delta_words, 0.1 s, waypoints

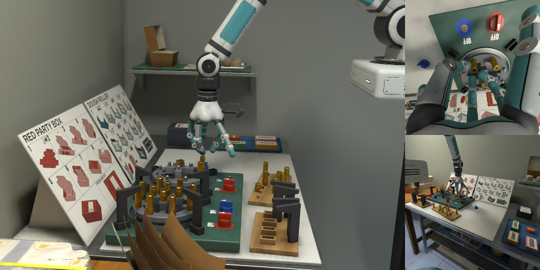R 19 383 1402, 0 100 0, -92 0 -38, 23, tips 0 -19 147, 108 -35 134, 12 16 147, -12 16 147, -107 -35 134. Base. Camera 525, 0 24 97, 100 -2 0

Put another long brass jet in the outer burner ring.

R right 132 down 13 away 12 tipaway 0 open 1t500500500i505498497m501501500r500500500l493498494 B500500501
